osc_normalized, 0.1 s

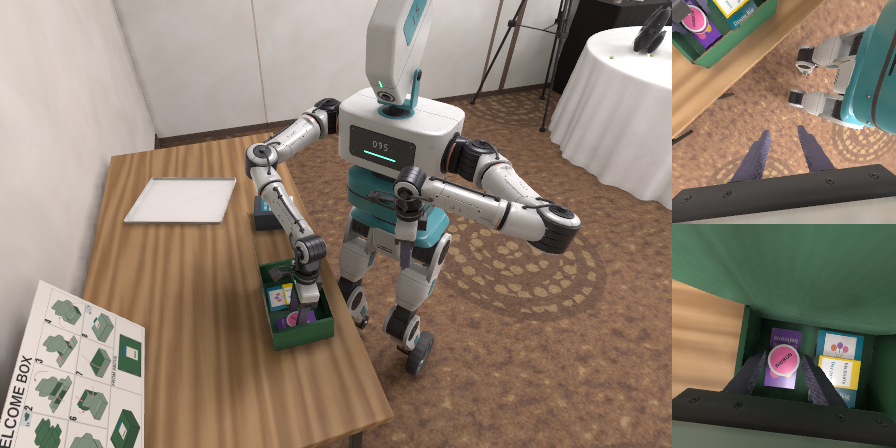R 525 -25 35, 16 -13 -98, -63 -77 0, 66. L 285 175 201, -17 0 -98, -93 -34 16, 50. Base. Camera 1016 448 953, -63 -43 -65, -56 83 0

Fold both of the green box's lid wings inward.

[0.000, 0.000, 0.086, 0.000, 0.000, 0.000, -0.04, 0.000, 0.000, 0.000, 0.000, 0.000, 0.000, 0.22, 0.000, 0.000, 0.000]
